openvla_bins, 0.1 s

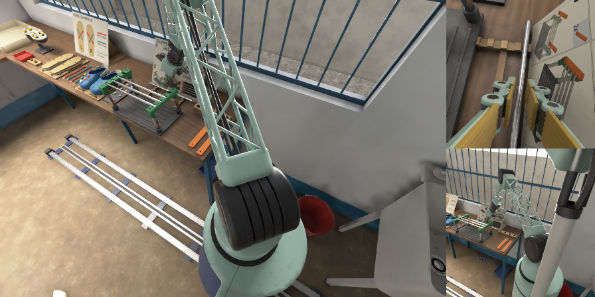R -370 -426 1249, -44 29 85, 51 -70 50, 18. Base. Camera 843, 0 -58 -81

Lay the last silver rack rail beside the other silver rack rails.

130 133 133 128 128 128 26 128 128 128
